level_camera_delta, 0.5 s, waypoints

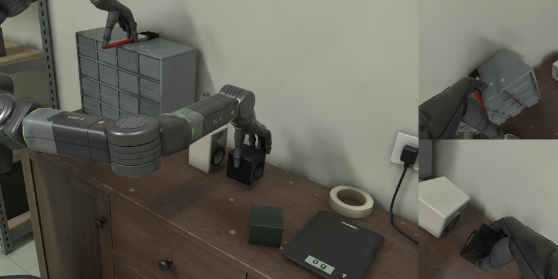R 132 571 1023, -1 100 0, 60 1 80, 69, tips 15 7 127, 20 92 127, 4 90 125, -13 91 122, -28 92 108. L -246 338 1272, 0 100 0, -61 0 -79, 96, tips 15 12 123, 21 -106 124, 4 -106 125, -13 -107 122, -28 -104 102. Camera 664, 3 46 89, 100 -6 0

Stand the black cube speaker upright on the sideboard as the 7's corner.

R516528511500501500485t500540494i500482501m500483497r500493500l501498501 L500500499500500500500
